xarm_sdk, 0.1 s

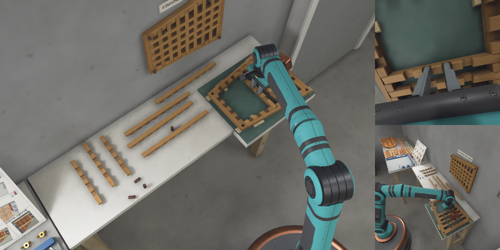R 704 -398 34, 0 0 -100, 99 -12 0, 28. Camera 268 433 1419, 33 -32 -89, -70 -71 -1
arm.set_servo_cartesian([703.7, -398.2, 33.9, 179.9, 0.0, 82.9])
arm.set_gripper_position(216)

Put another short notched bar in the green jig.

arm.set_servo_cartesian([703.8, -396.7, 48.3, 179.5, 0.2, 82.9])
arm.set_gripper_position(239)
